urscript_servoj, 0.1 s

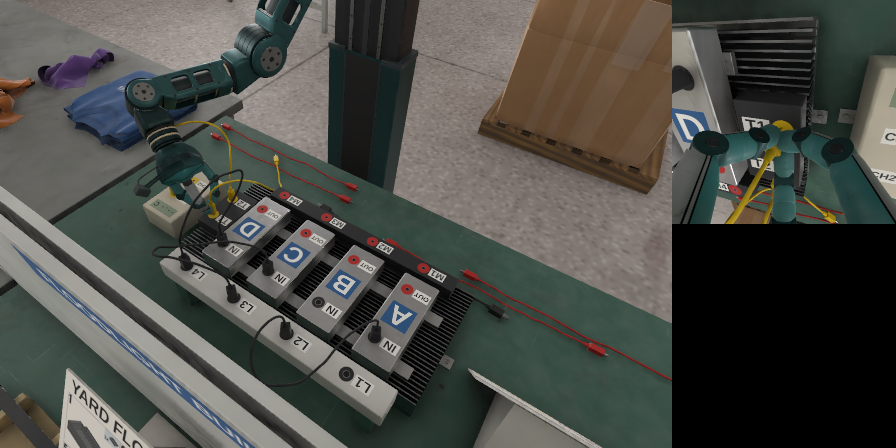R joints 19 30 62 52 -90 109, 530 -28 114, -10 29 -95, -54 -82 -19, 1, tips 0 -12 150, 1 1 149, -12 7 150. Torso joints 811. Base. Camera 917 548 769, -57 -36 -74, -55 83 3
servoj([0.3344, 0.5226, 1.0752, 0.9159, -1.5795, 1.9053])
rq_move(252)
set_thumb([0.000, -0.012, 0.150])
set_index([0.001, 0.001, 0.149])
set_middle([-0.012, 0.007, 0.150])
set_torso([0.811])
set_base([0.000, 0.000, 0.0000])

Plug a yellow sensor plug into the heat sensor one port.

servoj([0.3303, 0.5240, 1.0414, 0.9116, -1.5561, 1.8835])
rq_move(222)
set_thumb([-0.002, 0.016, 0.131])
set_index([-0.011, -0.006, 0.141])
set_middle([0.019, -0.018, 0.118])
set_base([0.000, 0.000, 0.0001])
